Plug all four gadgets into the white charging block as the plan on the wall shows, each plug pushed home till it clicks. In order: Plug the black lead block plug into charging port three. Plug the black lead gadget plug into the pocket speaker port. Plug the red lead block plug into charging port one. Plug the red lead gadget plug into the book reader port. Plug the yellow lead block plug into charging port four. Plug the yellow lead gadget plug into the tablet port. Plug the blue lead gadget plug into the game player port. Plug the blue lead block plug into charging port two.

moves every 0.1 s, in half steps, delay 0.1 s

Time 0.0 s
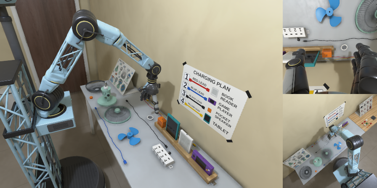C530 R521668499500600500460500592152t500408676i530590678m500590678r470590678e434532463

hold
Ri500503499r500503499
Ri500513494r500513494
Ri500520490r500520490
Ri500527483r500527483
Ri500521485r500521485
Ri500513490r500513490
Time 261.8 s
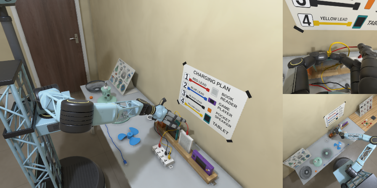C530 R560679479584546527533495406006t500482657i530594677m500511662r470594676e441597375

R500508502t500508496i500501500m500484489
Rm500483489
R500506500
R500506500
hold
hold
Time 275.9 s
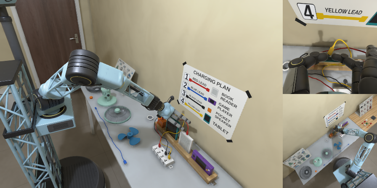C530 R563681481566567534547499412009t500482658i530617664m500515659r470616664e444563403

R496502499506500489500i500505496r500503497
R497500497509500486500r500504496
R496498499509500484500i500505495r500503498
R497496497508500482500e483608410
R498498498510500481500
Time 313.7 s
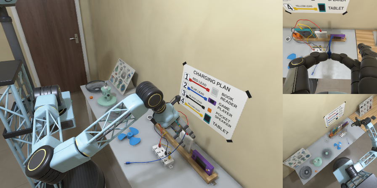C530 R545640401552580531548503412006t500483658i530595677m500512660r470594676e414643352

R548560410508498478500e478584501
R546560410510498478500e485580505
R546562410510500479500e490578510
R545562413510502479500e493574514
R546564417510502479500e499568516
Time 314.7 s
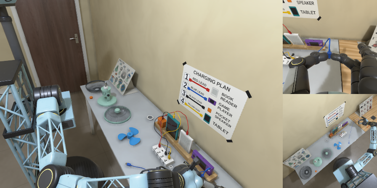C530 R571670355575549544550501414006t500483658i530595677m500512660r470594676e413670357

R558582465511502477500e522518518
R552576515510504479500t500512492m500485492e513522512
R538558565507504486500e490518502
R525540599506502491500e478512494
R517530611505502493500e478510492
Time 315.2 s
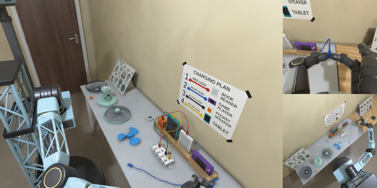C530 R583686362582533547550501413006t500483658i530595677m500512661r470594676e415673358

R514526614503502495500e483514497
R512522616503500495500e494506499
R515524609t500509494i500499500m500486492e505502503
R519522600502500498500t500508494m500487493e514504507
R524522593502500498500t500507495m500489494r500499501e521506512
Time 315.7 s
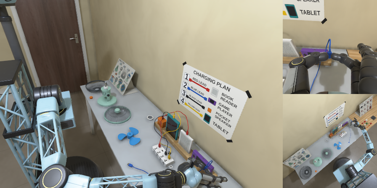C530 R587692391584529547549501413006t500484657i530594677m500513661r470594676e414674358

R527520586t500505496m500492496e528504515
R526518576e532500516
R528516566t500504497r500501500e530498516
R523514552t500504498m500491495e530496514
R519512539e523496511
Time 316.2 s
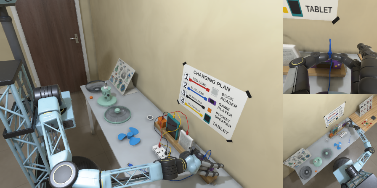C530 R594697411584528547549501413005t500485656i530594677m500513662r470595677e422674363

R511506522500500498500e514498507
R504502509e504496501
hold
hold
hold
Rt500503499i500501500m500490494
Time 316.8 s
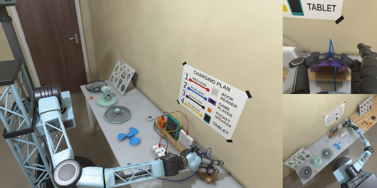C530 R596697414584527547549500413005t500485656i530594677m500513662r470595677e424673363

hold
hold
hold
hold
hold
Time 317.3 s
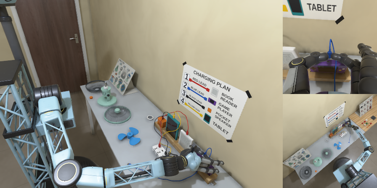C530 R596697414584527547549500413006t500484657i530595677m500513662r470595677e424673363

hold
hold
hold
hold
hold
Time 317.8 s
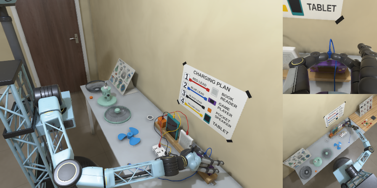C530 R596697414584527547549500413006t500484657i530595677m500513662r470595677e424673363

hold
R498506502501508496500
R497510503503516493500
R493512506502518491500m500490493
R493512506502518489500
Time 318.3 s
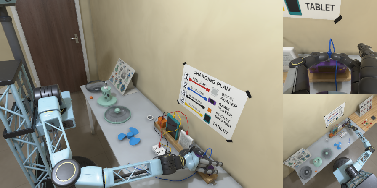C530 R595699414589523540541499409006t500484657i530595677m500512662r470595677e422668361

R495512505502514491500t500503499m500491494
R497508503501510494500t500504498m500491494e513436493
Rm500492495e510462498
Rm500493496
R500500500
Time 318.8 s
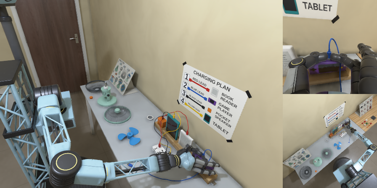C530 R595701414593518533533498406006t500482658i530595677m500511660r470595677e425655359

hold
hold
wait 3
Re506484501
hold
Re513464501
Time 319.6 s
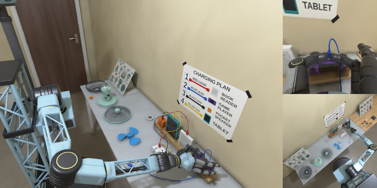C530 R595701414593518533533498406006t500482658i530595677m500511660r470595677e426653359

Re517452503
Rt500506497e517454505
Rt500505497m500494497e518456506
Re516452507
hold
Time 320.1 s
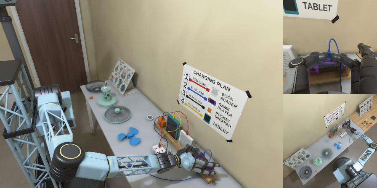C530 R594701414593518533533498406006t500482658i530595677m500512660r470595677e430641360

R500500502
hold
hold
R500498500500494498500
R502500498502488498500
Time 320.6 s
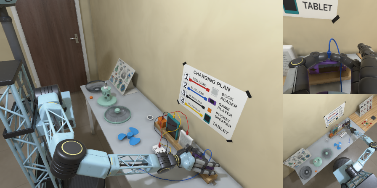C530 R595701415592518534535498406006t500482658i530595677m500512660r470595677e430642360

R501504494502484500500t500506496m500493496
R502502498502482500500t500505497m500494497
R500500500500484498500t500506496m500493496
R500502500500490500500t500505497m500494497e551410540
hold
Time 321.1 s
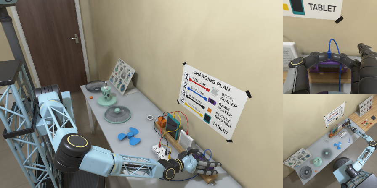C530 R594702413587517546546498411006t500483658i530595677m500512660r470595677e438629366

Rt500506496m500493496
Rt500507496m500491496
Rt500505497m500494497r500499500
hold
hold
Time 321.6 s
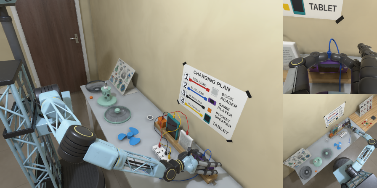C530 R595701414587517546547498412006t500483658i530595677m500512661r470594677e440626367

hold
R500500500
R502500500
R502502500
R502504502
R502504502
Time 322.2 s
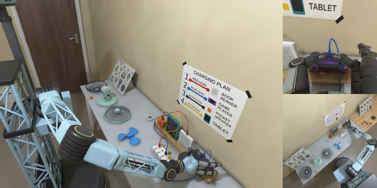C530 R595702414587517546547498412006t500483658i530595677m500512661r470594677e440626367

R502502502
hold
R500500500
hold
hold
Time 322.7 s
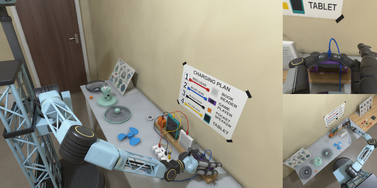C530 R596702414587517546547498412006t500483658i530595677m500512661r470594677e440626368

hold
R500498500
R500498500499500504500
R500498500497500507500
R500496500495500505500
hold
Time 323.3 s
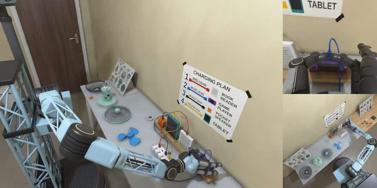C530 R596702413587521545547498412006t500483658i530595677m500512661r470594677e441623368

R500500502498500502500
R500500502
hold
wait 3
R498500500
hold
